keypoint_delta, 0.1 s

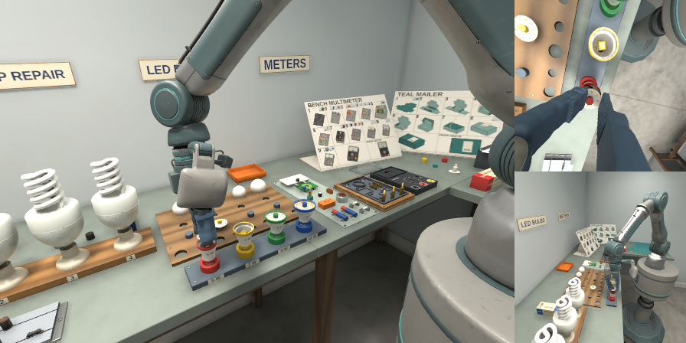R -113 288 406, 8 99 -15, 48 -17 -86, 22. Base. Camera 385, -2 37 93, 100 6 0

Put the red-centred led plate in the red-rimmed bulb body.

R501506500501500496497502503
